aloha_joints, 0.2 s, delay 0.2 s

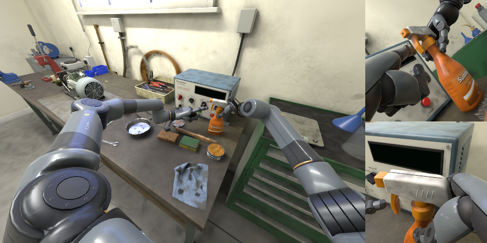R joints 69 8 -34 40 -118 43 -151, 719 186 145, -4 62 -78, 98 16 7, 28, tips 17 27 124, 26 75 124, 6 69 125, -14 61 122. L joints 58 73 -79 65 -153 -46 -119, 680 298 80, 53 -53 -66, -47 46 -75, 0, tips 35 -81 88, 33 -142 97, 6 -40 64, -13 -38 59. Torso joints 635. Camera 122 46 552, 66 42 -62, 53 -85 0
[1.015, 1.277, -1.380, 1.134, -2.671, -0.797, -2.070, 0.00, 0.035, -0.081, 0.088, 0.033, -0.142, 0.097, 0.006, -0.040, 0.064, -0.013, -0.038, 0.059, 1.212, 0.132, -0.601, 0.694, -2.064, 0.750, -2.639, 0.29, 0.017, 0.027, 0.124, 0.026, 0.075, 0.124, 0.006, 0.069, 0.125, -0.014, 0.061, 0.122, 0.635]

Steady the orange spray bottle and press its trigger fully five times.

[1.024, 1.272, -1.394, 1.126, -2.661, -0.801, -2.074, 0.00, 0.035, -0.081, 0.088, 0.034, -0.142, 0.097, 0.006, -0.040, 0.064, -0.013, -0.038, 0.060, 1.209, 0.127, -0.602, 0.684, -2.061, 0.745, -2.648, 0.07, 0.021, 0.058, 0.112, 0.025, 0.057, 0.120, 0.006, 0.057, 0.121, -0.014, 0.066, 0.121, 0.635]
